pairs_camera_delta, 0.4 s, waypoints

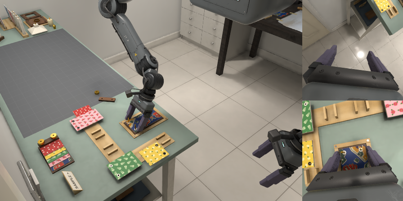R -75 98 1139, -40 86 31, -60 -50 62, 81. L 331 201 771, -46 65 60, 11 -63 77, 94. Base. Camera 830, -2 -77 -64

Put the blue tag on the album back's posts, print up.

R: position x=+0 y=+0 z=+0 rotation rx=+0.0 ry=-0.3 rz=-0.4 grip=+13 | L: position x=+0 y=-1 z=-1 | base forward=+0 left=+0 turn_left=+0.0
